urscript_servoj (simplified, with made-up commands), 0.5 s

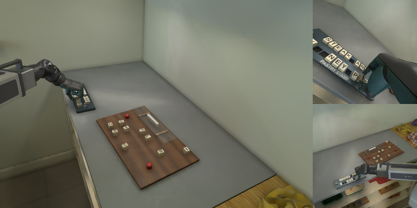R joints -35 84 55 -36 -62 63, 610 278 41, 6 -4 -100, 95 -29 7, 2, tips 15 31 121, 16 64 122, 7 33 70, -8 28 64, -17 31 57. Torso joints 631. Base. Camera 216 -673 654, 60 59 -54, 72 -69 6
servoj([-0.6039, 1.4629, 0.055, -0.6355, -1.0776, 1.0921])
rq_move(248)
set_thumb([0.015, 0.031, 0.121])
set_index([0.016, 0.064, 0.122])
set_middle([0.007, 0.033, 0.070])
set_ring([-0.008, 0.028, 0.064])
set_little([-0.017, 0.031, 0.057])
set_torso([0.631])
set_base([0.000, 0.000, 0.0000])

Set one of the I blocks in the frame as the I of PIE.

servoj([-0.6036, 1.4411, 0.057, -0.6420, -1.0596, 1.1069])
rq_move(255)
set_thumb([0.017, 0.043, 0.118])
set_index([0.018, 0.051, 0.120])
set_middle([0.007, 0.032, 0.070])
set_little([-0.016, 0.031, 0.058])
